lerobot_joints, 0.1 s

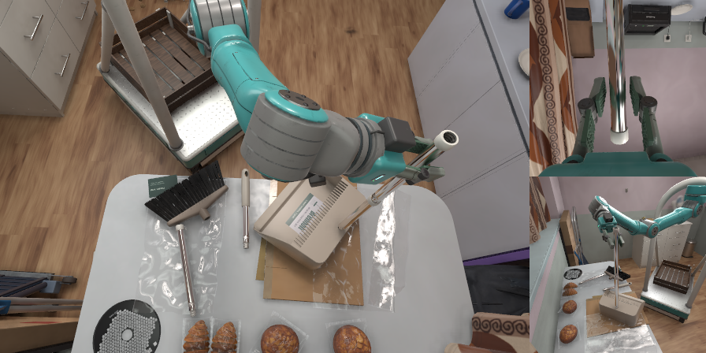R joints 28 74 48 64 -97 -58, 1129 -207 493, 53 73 -43, -81 59 0, 31. Camera 1095 -510 856, -25 31 -92, 69 72 6
{"j1.pos": 28.1, "j2.pos": 73.9, "j3.pos": 47.5, "j4.pos": 64.1, "j5.pos": -96.9, "j6.pos": -58.4, "grip.pos": 32}

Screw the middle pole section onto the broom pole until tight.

{"j1.pos": 28.2, "j2.pos": 80.8, "j3.pos": 32.7, "j4.pos": 65.6, "j5.pos": -99.9, "j6.pos": -68.7, "grip.pos": 0}
